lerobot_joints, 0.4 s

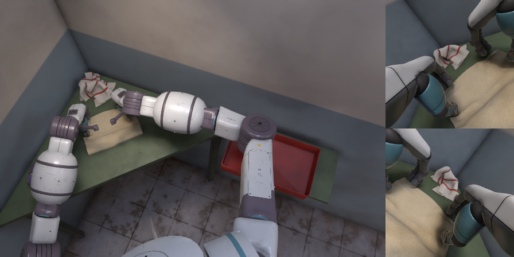R joints 92 35 -77 90 41 -61 50, 855 -74 36, 4 -1 -100, 98 21 4, 48, tips 21 24 153, 30 92 155, 6 92 154. L joints 65 20 -34 91 23 -78 23, 852 98 33, 3 0 -100, -98 18 -3, 47, tips 21 -24 153, 30 -91 154, 6 -92 154. Torso joints 453. Base. Camera 111 -87 1286, 40 -16 -90, -38 -92 0
{"right_j1.pos": 91.8, "right_j2.pos": 34.5, "right_j3.pos": -77.2, "right_j4.pos": 90.5, "right_j5.pos": 40.7, "right_j6.pos": -61.3, "right_j7.pos": 49.7, "right_grip.pos": 40, "right_thumb_x.pos": 21.0, "right_thumb_y.pos": 23.7, "right_thumb_z.pos": 152.9, "right_index_x.pos": 30.2, "right_index_y.pos": 92.1, "right_index_z.pos": 154.7, "right_middle_x.pos": 5.8, "right_middle_y.pos": 91.7, "right_middle_z.pos": 154.1, "left_j1.pos": 65.2, "left_j2.pos": 20.4, "left_j3.pos": -33.6, "left_j4.pos": 91.3, "left_j5.pos": 22.9, "left_j6.pos": -77.6, "left_j7.pos": 22.7, "left_grip.pos": 40, "left_thumb_x.pos": 20.7, "left_thumb_y.pos": -24.2, "left_thumb_z.pos": 152.8, "left_index_x.pos": 30.1, "left_index_y.pos": -91.3, "left_index_z.pos": 154.3, "left_middle_x.pos": 5.5, "left_middle_y.pos": -92.0, "left_middle_z.pos": 154.2, "t1.pos": 452.9, "forward.pos": 0.0, "left.pos": 0.0, "turn_left.pos": 0.0}

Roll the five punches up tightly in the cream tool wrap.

{"right_j1.pos": 91.5, "right_j2.pos": 34.5, "right_j3.pos": -77.1, "right_j4.pos": 90.4, "right_j5.pos": 40.7, "right_j6.pos": -61.5, "right_j7.pos": 50.1, "right_grip.pos": 40, "right_thumb_x.pos": 20.7, "right_thumb_y.pos": 22.9, "right_thumb_z.pos": 152.7, "right_index_x.pos": 30.3, "right_index_y.pos": 92.1, "right_index_z.pos": 154.7, "right_middle_x.pos": 5.8, "right_middle_y.pos": 91.0, "right_middle_z.pos": 153.7, "left_j1.pos": 65.2, "left_j2.pos": 20.3, "left_j3.pos": -33.7, "left_j4.pos": 91.1, "left_j5.pos": 22.9, "left_j6.pos": -77.6, "left_j7.pos": 22.6, "left_grip.pos": 40, "left_thumb_x.pos": 21.0, "left_thumb_y.pos": -24.3, "left_thumb_z.pos": 152.9, "left_index_x.pos": 30.5, "left_index_y.pos": -92.0, "left_index_z.pos": 154.8, "left_middle_x.pos": 5.7, "left_middle_y.pos": -91.8, "left_middle_z.pos": 155.0, "t1.pos": 452.9, "forward.pos": -0.1, "left.pos": 0.1, "turn_left.pos": 0.0}
